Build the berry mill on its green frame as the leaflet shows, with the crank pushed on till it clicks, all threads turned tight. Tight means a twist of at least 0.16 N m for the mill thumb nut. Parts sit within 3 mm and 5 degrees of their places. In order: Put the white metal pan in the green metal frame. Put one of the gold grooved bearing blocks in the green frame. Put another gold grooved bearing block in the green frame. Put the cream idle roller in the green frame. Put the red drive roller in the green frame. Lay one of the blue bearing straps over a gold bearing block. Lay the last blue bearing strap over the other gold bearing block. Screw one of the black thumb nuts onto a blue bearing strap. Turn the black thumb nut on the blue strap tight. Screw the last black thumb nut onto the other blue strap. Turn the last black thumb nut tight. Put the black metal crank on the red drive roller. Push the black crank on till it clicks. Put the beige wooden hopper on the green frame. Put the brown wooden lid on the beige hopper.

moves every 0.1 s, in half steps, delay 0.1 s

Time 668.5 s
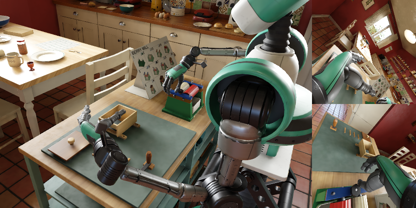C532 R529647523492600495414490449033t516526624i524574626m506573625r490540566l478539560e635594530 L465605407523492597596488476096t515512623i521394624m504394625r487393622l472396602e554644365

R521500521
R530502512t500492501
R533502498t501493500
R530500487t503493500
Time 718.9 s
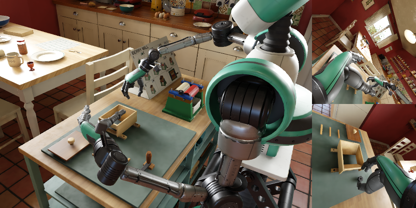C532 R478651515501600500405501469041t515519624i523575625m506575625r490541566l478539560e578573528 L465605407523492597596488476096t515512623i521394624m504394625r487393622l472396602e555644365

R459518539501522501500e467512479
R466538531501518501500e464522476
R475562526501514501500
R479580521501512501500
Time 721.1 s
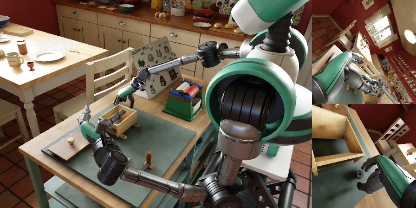C532 R468678524501600500401501487041t515519624i523575625m506575625r490541566l478539560e566593515 L465605407523492597596488476096t515512623i521394624m504394625r487393622l472396602e555644365

Rt500504500i500495500m500496500
Rt500504500i500495500m500496500
Rt500504500i500495500m500496500
Rt500504500i500495500m500496500
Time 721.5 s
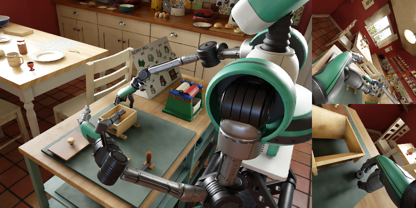C532 R468678524501600500401501487031t515523624i523569625m506570625r490541566l478539560e566593515 L465605407523492597596488476096t515512623i521394624m504394625r487393622l472396602e555644365

Rt500504500i500495500m500496500
Rt500504500i500495500m500496500
Rt500499500i500501500m500496500
Ri500501500m500496501
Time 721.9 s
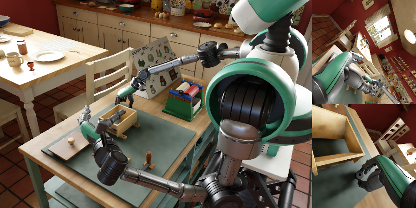C532 R468678524501600500401501487023t515526625i524564626m506565625r490541566l478539560e566593515 L465605407523492597596488476096t515512623i521394624m504394625r487393622l472396602e555644365

Rm500496500
Rm500495500
Rm500494500
hold
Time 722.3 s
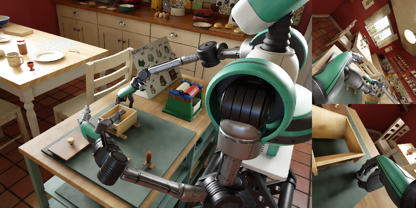C532 R468678524501600500401501487023t515525624i524566626m506560625r490541566l478539560e566593515 L465605407523492597596488476096t515512623i521394624m504394625r487393622l472396602e555644365

Rm500495500
Rm500494500
Rt500505499i500496499m500498499
Rt501513497i499492498m500496497r500500498l501500498
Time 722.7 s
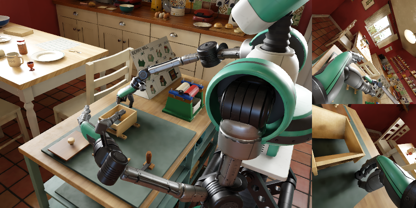C532 R468679524501600500401501487019t515525624i524566626m506552626r490541566l478539560e566593515 L465605407523492597596488476096t515512623i521394624m504394625r487393622l472396602e555644365

Rt500502500i500497500m500499500r500499500l501500500
Rt501504500i499497499m500497500
Rt502508498i499493498m500496499r500500498l500500498
Rt502515496i499491497m500494497r500500497
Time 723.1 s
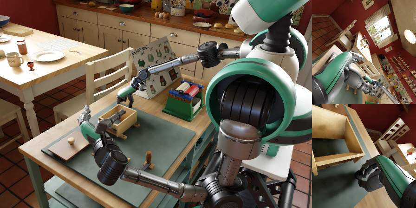C532 R468678524501600500401501487015t514527624i524565626m506550625r490540565l479539559e566593515 L465605407523492597596488476096t515512623i521394624m504394625r487393622l472396602e555644365

R500494500
R500486500t502514496i498489497m499496498r500500497l501500498
R500474500t501509498i499495499r500500497l501501498
R501458501t501508498i499497500l501501498e506466520
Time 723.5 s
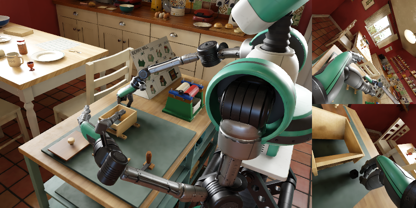C532 R468677524501600500401501487000t516538622i523556623m506546623r490540562l479539556e566593516 L465605407523492597596488476096t515512623i521394624m504394625r487393622l472396602e555644365

R500456500t499495503i501503503m501505503r500500505l500499504e507462518
R500464500t498496503i501502502
R501480499t498498502i501499501
Rt499503501i501496500
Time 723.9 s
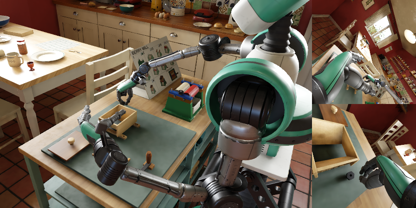C532 R468670524501600500401501488000t516538623i523556625m506549625r491540564l479539558e567586519 L465605407523492597596488476096t515512623i521394624m504394625r487393622l472396602e554644365

Rt500504500i500496500
R500500500t500504500i500496500
R500500497500502500500t500494500i500507500m500509500
R503502491500506500500t500488500i500513500m500514500
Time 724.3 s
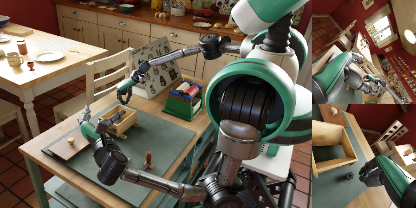C532 R468669524501600500401501487000t515540624i524552625m506551626r490540566l479539560e568586519 L465605407523492597596488476096t515512623i521394624m504394625r487393622l472396602e554644365

R505504483500512500500t500483500i500518500m500519500
R507508473500518500500t500484500i500516500m500516500
R510510470500518500500
R507508476500514500500i500505500
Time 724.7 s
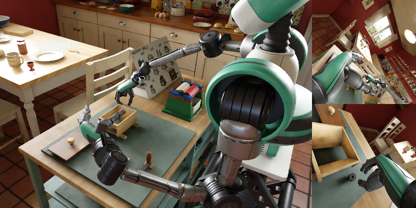C532 R469670520501600500400501495029t515525624i524569625m506570626r490540566l479539560e567582520 L465605407523492597596488476096t515512623i521394624m504394625r487393622l472396602e554644365

R503504486500510500500
R501500493
hold
hold
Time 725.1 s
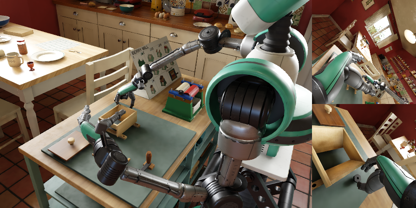C532 R470671517501600500400501503039t515520624i524574625m506574626r490540566l479539560e566578520 L465605407523492597596488476096t515512623i521394624m504394625r487393622l472396602e554644365

hold
R500506500
R500516500499502501500
R501526499
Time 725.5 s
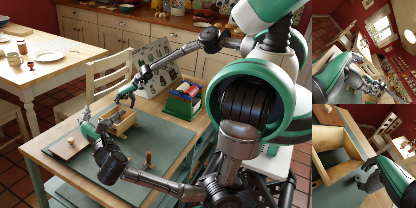C532 R470672517501600500400501503039t515520624i524574625m506574626r490540566l479539560e566578520 L465605407523492597596488476096t515512623i521394624m504394625r487393622l472396602e554644365

R503532500500502500500
R501526501
R500520500
R500510500
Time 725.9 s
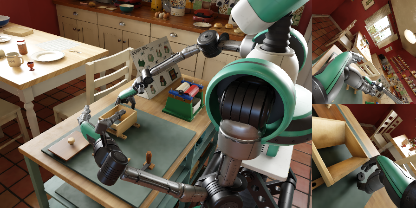C532 R471678517501600499400501504039t515520624i524574625m506574626r490540566l479539560e565582518 L465605407523492597596488476096t515512623i521394624m504394625r487393622l472396602e554644365

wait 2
R500500500
Rt500503500i500497500m500497500
Rt500505500i500495500m500495500
Rt500505500i500495500m500495500
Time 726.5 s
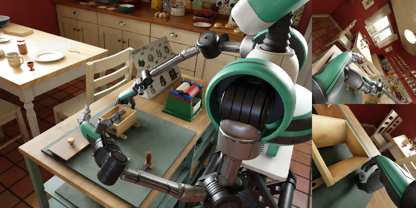C532 R471679517501600499400501504037t515521624i524573625m506573626r490540566l479539560e565584518 L465605407523492597596488476096t515512623i521394624m504394625r487393622l472396602e554644365

Rt500505500i500495500m500494500
Rt500504500i500495500m500494500
Rt500504500i500495500m500494500
Rt500499500i500495500m500499500
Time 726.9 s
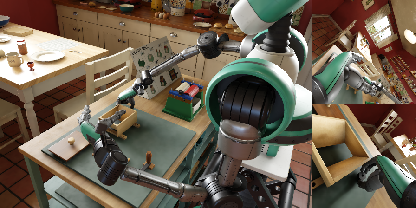C532 R471679517501600499400501504025t515526624i524567626m506566626r490540566l479539560e565584518 L465605407523492597596488476096t515512623i521394624m504394625r487393622l472396602e554644365

Rt500503499i500499499m500498499
Rt501511498i499497499m500495498r500501498l500501498
Rt502518495i499495498m500492497r500500497l500500497
R500498500t501518495i499492498l501500497
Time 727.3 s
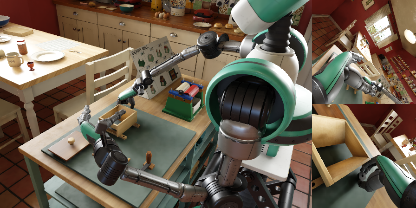C532 R471679517501600499400501504023t515527624i524566625m507565625r490540564l479539558e565584518 L465605407523492597596488476096t515512623i521394624m504394625r487393622l472396602e554644365

R500490500t501517495i499491497m499491496r500500497l501500497
R500480500r500500497
R500466500l500500498
R501456499i499491498m500491497r499500497l500500498e514482517
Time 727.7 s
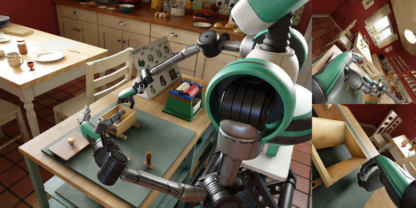C532 R471676517501600499400501504022t515528624i524565625m506564625r491540561l479539555e565582518 L465605407523492597596488476096t515512623i521394624m504394625r487393622l472396602e554644365

R500458500e516486515
R501470501m500492497r500501497l500501498
R500484500
hold
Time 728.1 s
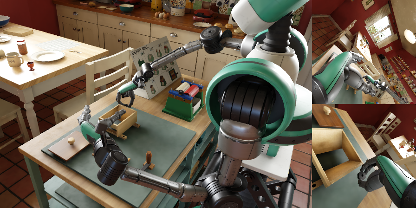C532 R471669517501600500400501504022t515528624i524565625m506564625r490540558l479540553e568579521 L465605407523492597596488476096t515512623i521394624m504394625r487393622l472396602e554644365

Rr499501499l500501499
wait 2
Rr500501499l500501499
R504496504500498500500
R510490510500494500500
R523478520500488500500
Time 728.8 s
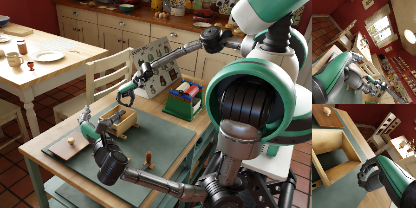C532 R471668517501600500400501503022t515528624i524565625m506564625r490542556l478542551e569578522 L465605407523492597596488476096t515512623i521394624m504394625r487393622l472396602e555644365

R537466534499478499500
R551458545499470499500
R560458550497464500500
R563462553499462501500
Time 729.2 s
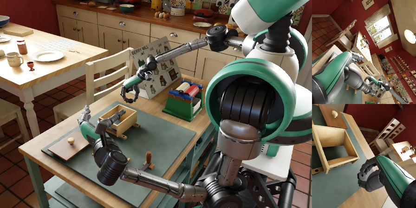C532 R478662523501600500401501490022t515528624i524565625m506564625r490542556l478542551e577578527 L465605407523492597596488476096t515512623i521394624m504394625r487393622l472396602e554644365

R564468552499462501500
R564474549499462499500
R566482547499462499500e538506512
R567488546499462499500e533504510
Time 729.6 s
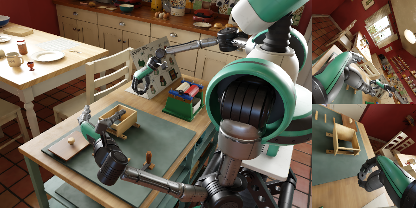C532 R491655534500600499407500463022t515528624i524565625m506564625r490542556l478542551e590581533 L465605407523492597596488476096t515512623i521394624m504394625r487393622l472396602e554644365

R568490544499462499500e528504508
R570490540499460499500e526504505
R571486536499462499500e526500505
R572480532499462499500e526494505
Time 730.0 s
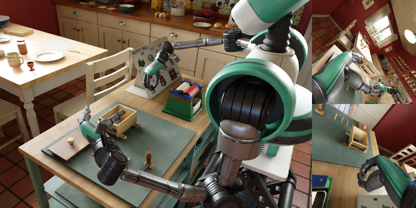C532 R505653543501600499420500439022t515528624i524565625m506564625r490542556l478542551e597582535 L465605407523492597596488476096t515512623i521394624m504394625r487393622l472396602e554644365

R574476530500462500500
R575472529500462500500
R577470525499462499500
R577470522500462497500
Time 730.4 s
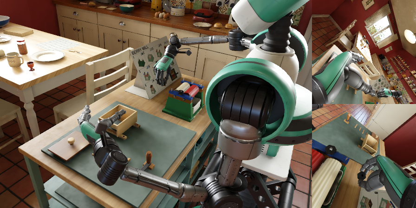C532 R520648550500600499440499420022t515528624i524565625m506564625r490542556l478542551e604580536 L465605407523492597596488476096t515512623i521394624m504394625r487393622l472396602e554644365

R578472520500462497500
R581472517500462497500
R584472515500462497500
R582472513500462497500
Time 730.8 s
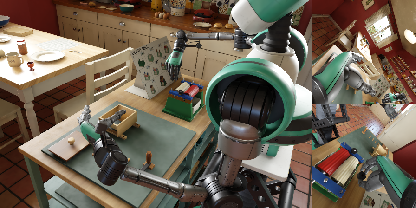C532 R536642554501600499464499407022t515528624i524565625m506564625r490542556l478542551e610578537 L465605407523492597596488476096t515512623i521394624m504394625r487393622l472396602e554644365

R581474512499462499500e533482501
R572476509499466499500
R558482506500474497500
R541494504500482497500
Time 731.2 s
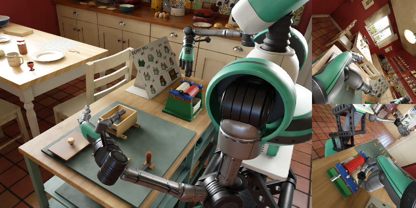C532 R553636556501600498489499401022t515528624i524565625m506564625r490542556l478542551e618575537 L465605407523492597596488476096t515512623i521394624m504394625r487393622l472396602e555644365

R524510504500488497500
R513524501
R504530501
R500522500
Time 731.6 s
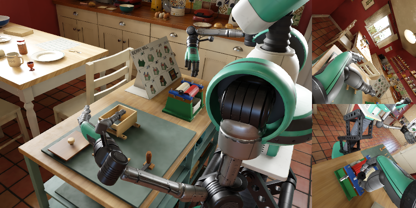C532 R559638557502600499499499400022t515528624i524565625m506564625r490542556l478542551e620575537 L465605407523492597596488476096t515512623i521394624m504394625r487393622l472396602e555644365

R500510500
hold
hold
hold
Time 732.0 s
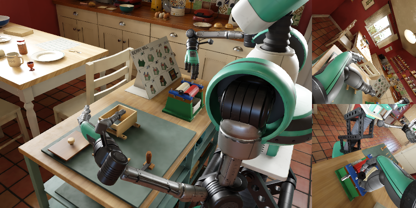C532 R559641557502600499499499400022t515528624i524565625m506564625r490542556l478542551e620576537 L465605407523492597596488476096t515512623i521394624m504394625r487393622l472396602e555644365

R499502501
R496504501499500501500
R497508500
R500506500
R500504500
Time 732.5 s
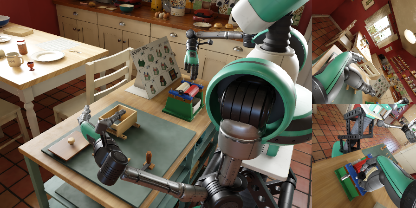C532 R558642557502600498499498400022t515528624i524565625m506564625r490542556l478542551e619576537 L465605407523492597596488476096t515512623i521394624m504394625r487393622l472396602e555644365

Rt500517495i498490497m500492497r500501500
hold
hold
R500504500
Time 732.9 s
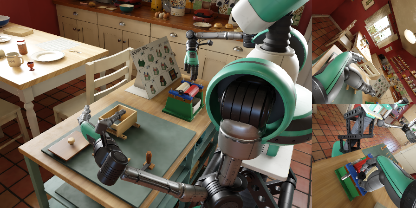C532 R558643557502600498499498400022t515528624i524565625m507564625r490543556l478542551e619577537 L465605407523492597596488476096t515512623i521394624m504394625r487393622l472396602e555644365

R500508500500502500500
R501512499
R501514499
R501518501
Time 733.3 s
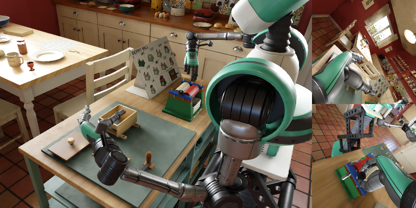C532 R559644557502600498498498400022t515528624i524565625m507564625r490543556l478542551e619577537 L465605407523492597596488476096t515512623i521394624m504394625r487393622l472396602e555644365

R499518501
R500512500500506500500
R500504500500514500500
R500502503500524500500t502516495
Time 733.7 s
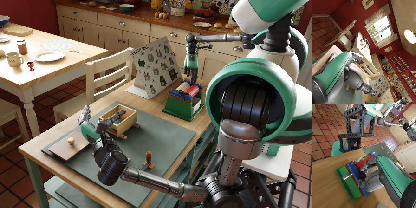C532 R559647557502600498495498400022t514528624i524565625m507564625r490543556l478542551e620578537 L465605407523492597596488476096t515512623i521394624m504394625r487393622l472396602e555644365

R500502503500532500500
R500502503501536501500
R500502500501538501500
R500502500500538500500
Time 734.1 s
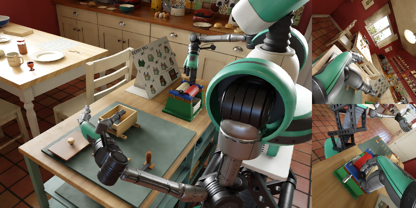C532 R559647557502600498476498403022t514528624i524565625m507564625r490543556l478542551e624578536 L465605407523492597596488476096t515512623i521394624m504394625r487393622l472396602e555644365

R500502503500538500500
R500502503500538500500
R501502501500540500500
R501502501501540501500t503516496
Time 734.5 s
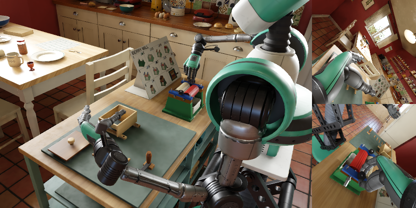C532 R559647557501600498451499413022t514528624i524565625m507564625r490543556l478542551e631577535 L465605407523492597596488476096t515512623i521394624m504394625r487393622l472396602e555644365

R501502501501538501500
R501502501500538500500
R501502501500538500500
R501502501500536500500
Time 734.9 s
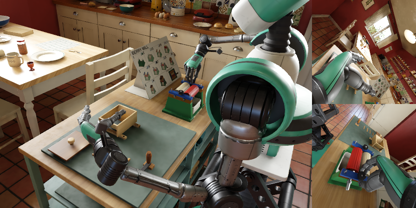C532 R559647557500600498430499429022t515527624i524565625m507564625r490543556l478542551e638575533 L465605407523492597596488476096t515512623i521394624m504394625r487393622l472396602e555644365

R501502501500532500500
R501502501500522500500
R500502500500514500500
hold
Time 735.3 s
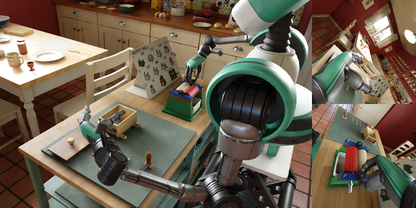C532 R559647557500600498416499446022t515527624i524565625m507564625r490543556l478542551e643574531 L465605407523492597596488476096t515512623i521394624m504394625r487393622l472396602e555644365

hold
Rt502513497i499493498m499495499
Rt501504499i500498499m500498499
R500502500499500504500t500499500i500501500m500501500
R500502500497500506500t500499500i500501500
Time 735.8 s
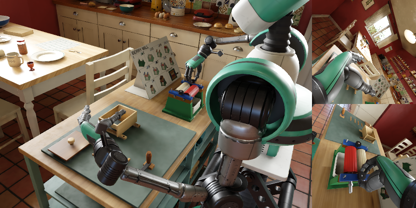C532 R559647557500600498414499448023t515526624i524565625m506564625r490543556l478542551e644574531 L465605407523492597596488476096t515512623i521394624m504394625r487393622l472396602e555644365

R500500500499500507500t500499500i500502500m500502500
R499500499497502509500t500498500i500503500m500503500
R499498493497500509500t500495500i500506500m500507500r500499501l500499501
R500498486496500507500t500494500i500506500m500507500r500498504
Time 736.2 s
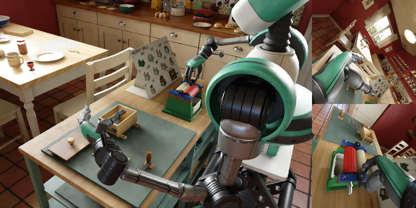C532 R558647557494600496414493449029t515523624i524568625m507567625r490543556l478542551e645573530 L465605407523492597596488476096t515512623i521394624m504394625r487393622l472396602e555644365

R498498476t500495500r500499503l501498505
R493500470t501497500r500499507l501499503
R483500472l500499503
R474500478t501502500l500499504
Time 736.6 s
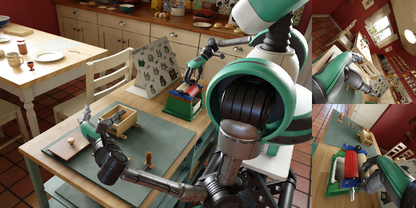C532 R557647551492600495415491449044t516514625i524573625m507573625r490541563l478540555e647573529 L465605407523492597596488476096t515512623i521394624m504394625r487393622l472396602e555644365

R467498485t500504500r500500502
R465498490t498508499r500500502l501500503
R465498505t495510499
R471500519t493509499
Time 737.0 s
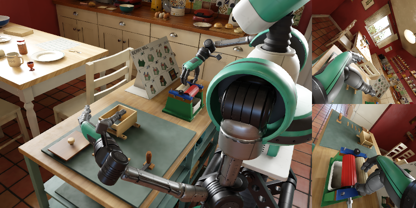C532 R552647549492600494414491449043t521515624i524573625m507573625r490541566l479539559e644574530 L465605407523492597596488476096t515512623i521394624m504394625r487393622l472396602e555644365

R478498529t490507499l500500501
R490500535t491502500
R505502532t494498500
R516500527t499497501
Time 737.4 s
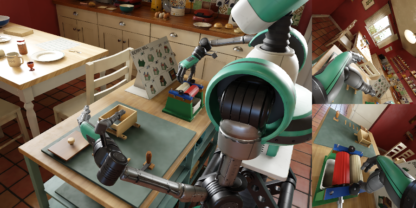C532 R548647554492600495414490449034t512524624i524573625m507573625r490541566l479539560e640575532 L465605407523492597596488476096t515512623i521394624m504394625r487393622l472396602e555644365

R524500515t503497501
R527498507
R528500494t504498500
R528500486
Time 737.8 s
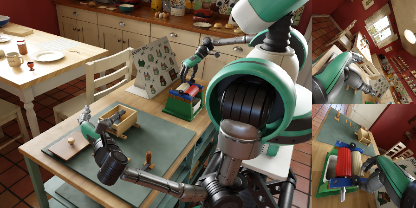C532 R553647557492600495415490449036t511522624i524573625m507573625r490541566l479539560e641575532 L465605407523492597596488476096t515512623i521394624m504394625r487393622l472396602e555644365

R522500474t507498500
R512500465t509501500
R497500463t511504500
R483498466t509509500
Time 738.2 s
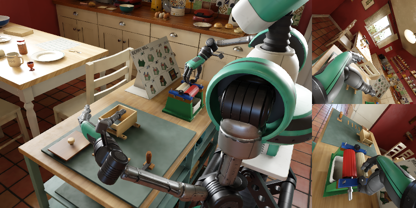C532 R557647553492600495415491449046t513512624i524573625m507573625r490541566l479539560e645573530 L465605407523492597596488476096t515512623i521394624m504394625r487393622l472396602e555644365

R471498478t505511500
R466500489t501511500
R468500505t498507500
R470500516t495506499
